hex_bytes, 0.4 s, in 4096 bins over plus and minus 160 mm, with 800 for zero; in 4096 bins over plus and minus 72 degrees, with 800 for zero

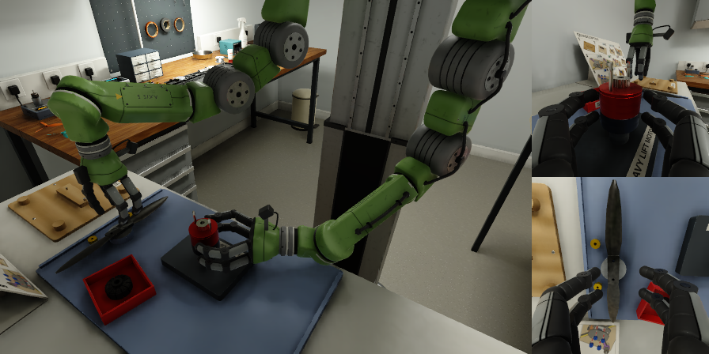R -336 452 542, 1 100 0, 88 -1 -48, 54, tips 18 -35 147, 18 35 147, -18 35 147, -18 -35 146. L -121 464 464, -100 0 5, 5 0 100, 64, tips 18 40 147, 18 -40 147, -18 -40 147, -18 41 147. Base. Camera 549, 0 56 83, 100 0 0

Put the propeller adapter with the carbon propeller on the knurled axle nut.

7EF77293A7FE80585E9148008008008008008008008008008008008008008008008008008007E6800800800800800800800800800800800800800800800
